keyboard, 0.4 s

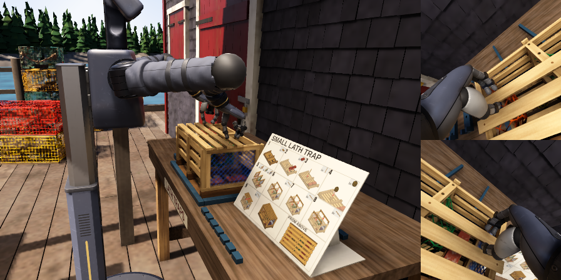R 93 310 1179, 0 100 0, 94 0 34, 26, tips 14 23 124, 24 64 125, 6 64 125, -10 40 65, -21 39 59. L 0 310 1437, -1 100 0, -94 0 -34, 24, tips 15 -24 125, 24 -64 126, 7 -63 125, -10 -40 66, -21 -39 59. Base. Camera 545, 0 27 96, 100 -2 0

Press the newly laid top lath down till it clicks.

R> f7 x7 index 0 -6 0 middle 1 -7 0 L> f7 x9 index 0 10 1 middle 0 8 1
